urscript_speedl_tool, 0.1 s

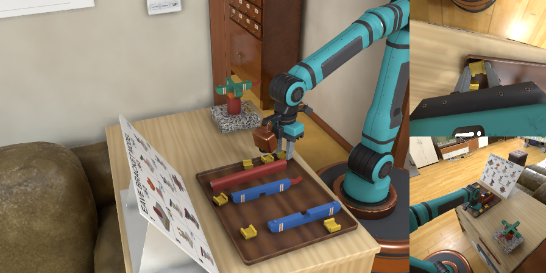R 211 735 1064, 0 100 0, 64 0 -77, 31. Camera 764, -3 53 85, 100 6 0

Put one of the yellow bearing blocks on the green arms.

speedl(in_tool([-0.001, 0.000, -0.109, 0.00, 0.00, 0.00]), a=5)
rq_move(202)
